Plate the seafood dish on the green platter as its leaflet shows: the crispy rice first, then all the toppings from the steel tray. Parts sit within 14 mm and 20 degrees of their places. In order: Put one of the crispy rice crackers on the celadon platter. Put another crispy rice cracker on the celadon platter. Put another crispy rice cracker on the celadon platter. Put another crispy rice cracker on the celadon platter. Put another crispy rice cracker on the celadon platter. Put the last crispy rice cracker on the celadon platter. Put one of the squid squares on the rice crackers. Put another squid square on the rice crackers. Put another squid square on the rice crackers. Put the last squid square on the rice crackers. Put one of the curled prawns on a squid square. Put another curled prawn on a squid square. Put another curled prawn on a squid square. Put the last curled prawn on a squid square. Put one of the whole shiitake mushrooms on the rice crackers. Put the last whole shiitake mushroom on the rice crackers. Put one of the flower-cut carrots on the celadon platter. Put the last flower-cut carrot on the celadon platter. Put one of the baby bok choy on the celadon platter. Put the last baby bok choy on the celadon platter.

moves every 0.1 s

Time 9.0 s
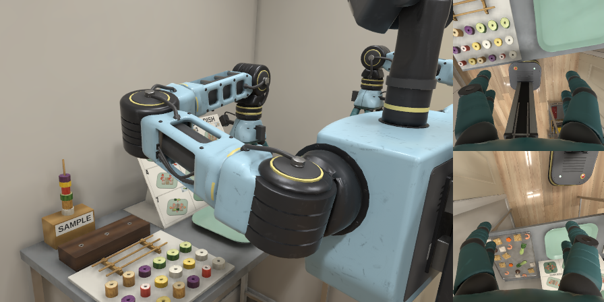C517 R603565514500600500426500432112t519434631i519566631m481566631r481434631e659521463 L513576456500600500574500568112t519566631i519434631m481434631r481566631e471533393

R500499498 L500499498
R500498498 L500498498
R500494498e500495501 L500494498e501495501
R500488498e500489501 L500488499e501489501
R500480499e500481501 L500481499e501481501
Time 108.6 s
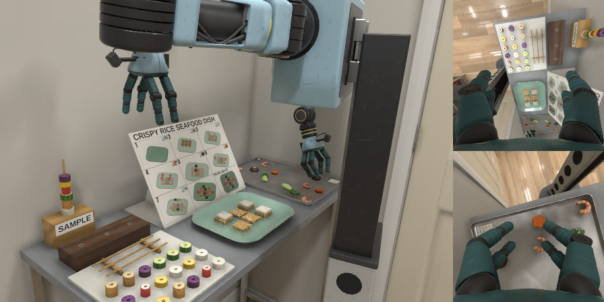C517 R594620584527590465423499436046t519469631i519531631m481531631r481469631e594496592 L459540447500600500430500571112t519566631i519434631m481434631r481566631e472492372

R538518530502480501500
R524519519502486500500
R511514508
hold
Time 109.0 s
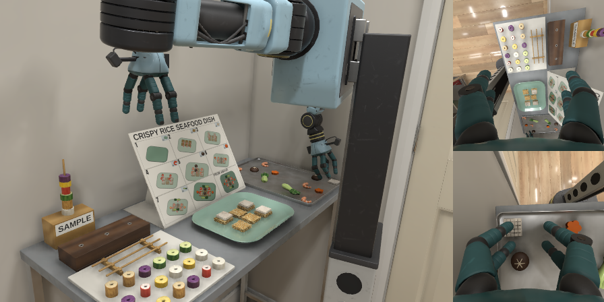C517 R604626593533590472437499422046t519469631i519531631m481531631r481469631e596502590 L459540447500600500430500571112t519566631i519434631m481434631r481566631e472492372

hold
R501500499
hold
R501501499
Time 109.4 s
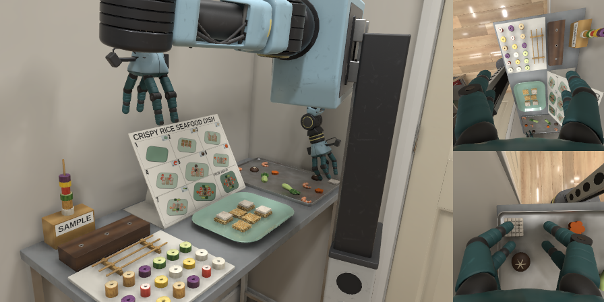C517 R604626593533590473438500422046t519469631i519531631m481531631r481469631e597503590 L459540447500600500430500571112t519566631i519434631m481434631r481566631e472492372

R502506498501499501500
R502511498
R502512498
R501509498
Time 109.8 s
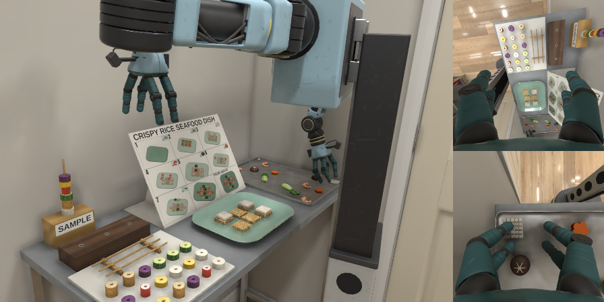C517 R604629593533591474438500421046t519469631i519531631m481531631r481469631e597506589 L459540447500600500430500571112t519566631i519434631m481434631r481566631e472492372

R501505498
R503502497
R505501495
R509500493
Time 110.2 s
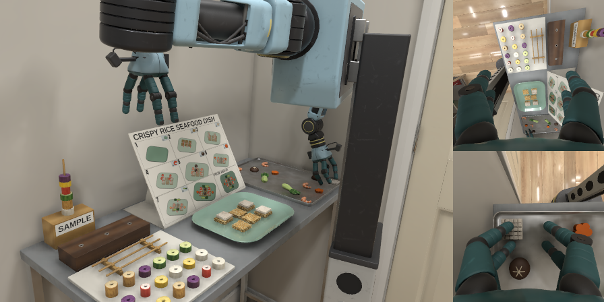C517 R605631592533591474438500421046t519469631i519531631m481531631r481469631e598507589 L459540447500600500430500571112t519566631i519434631m481434631r481566631e472492372

R510500491m500501500
R510500491
R507500494
hold
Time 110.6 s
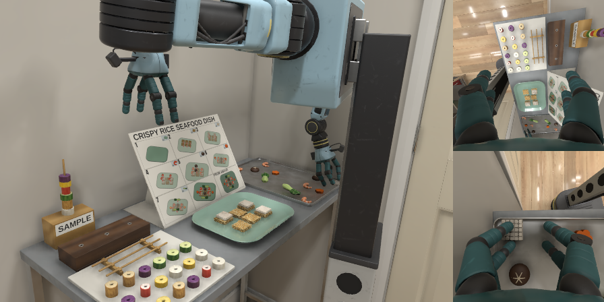C517 R607631590532591474438500421046t519469631i519531631m481531631r481469631e598506589 L459540447500600500430500571112t519566631i519434631m481434631r481566631e472492372

R502500499r500499500
hold
Rm500500499
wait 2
R501495499
